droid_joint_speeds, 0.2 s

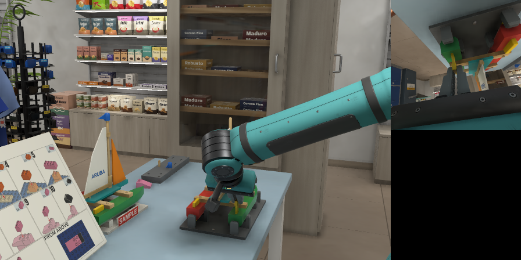R joints 12 -23 138 -49 70 107, 352 -225 855, -10 -70 -71, 99 -16 1, 7. Base. Camera 264 816 1258, 18 -96 -21, -98 -19 1

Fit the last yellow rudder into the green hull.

[0.00, 0.02, 0.03, -0.01, -0.03, 0.04, 1.00, 0.000, 0.000, 0.00]
